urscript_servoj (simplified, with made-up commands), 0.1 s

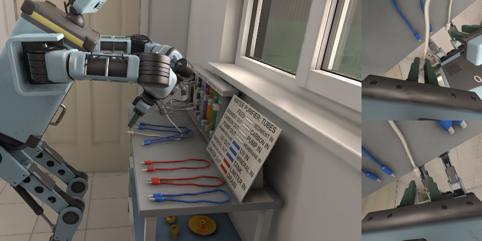R joints 124 23 -112 108 -60 64 93, 350 -37 59, -46 18 -87, -36 -93 0, 28. L joints 123 15 -104 74 -52 104 4, 450 86 126, -64 7 -76, -64 -60 48, 13. Torso joints 366. Base. Camera 270 -1227 524, 22 91 -35, 97 -21 8
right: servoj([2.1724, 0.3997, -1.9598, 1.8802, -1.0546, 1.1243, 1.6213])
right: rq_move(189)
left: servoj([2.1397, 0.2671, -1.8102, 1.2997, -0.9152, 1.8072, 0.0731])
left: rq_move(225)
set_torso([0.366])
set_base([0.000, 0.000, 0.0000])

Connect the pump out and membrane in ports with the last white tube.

left: servoj([2.1398, 0.2677, -1.8098, 1.3008, -0.9151, 1.8064, 0.0733])
left: rq_move(255)
